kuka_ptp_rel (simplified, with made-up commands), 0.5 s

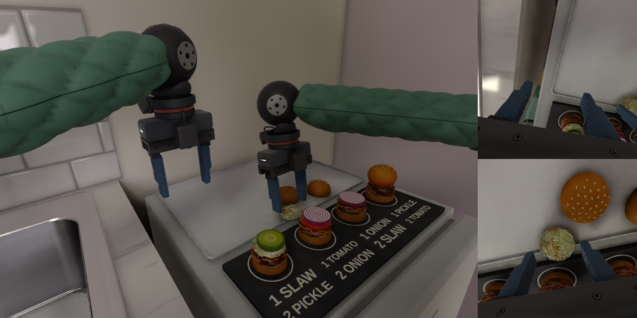R joints 37 27 -55 95 50 -103 42, 698 -94 44, -16 -3 -99, 17 -99 0, 63. L joints 43 33 -58 104 53 -100 66, 715 120 136, 0 0 -100, 18 -98 0, 69. Torso joints 915. Base. Camera 304 190 337, 85 -37 -37, -41 -91 -5

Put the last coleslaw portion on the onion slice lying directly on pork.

R: PTP_REL {A1 -0.63, A2 -0.21, A3 -0.37, A4 -1.23, A5 -0.77, A6 1.36, A7 -0.67}
